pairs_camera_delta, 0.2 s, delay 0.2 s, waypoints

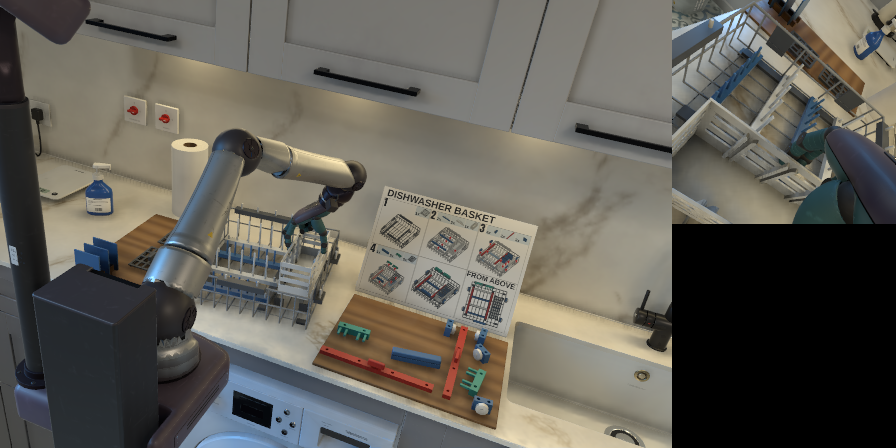R -77 62 1511, 0 89 45, -98 -10 18, 74, tips 16 2 125, 23 91 125, 6 92 125, -10 43 56, -22 42 51. Base. Camera 900, 13 -87 -47

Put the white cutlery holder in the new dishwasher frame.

position x=+1 y=+2 z=+0 rotation rx=+0.1 ry=+0.1 rz=-0.1 grip=-15 thumb thumb_x=+0 thumb_y=+23 thumb_z=+0 index index_x=-1 index_y=-10 index_z=+1 middle middle_x=+1 middle_y=-12 middle_z=-1 ring ring_x=+0 ring_y=+0 ring_z=+0 little little_x=+1 little_y=+0 little_z=+0 | base forward=-1 left=+0 turn_left=+0.0
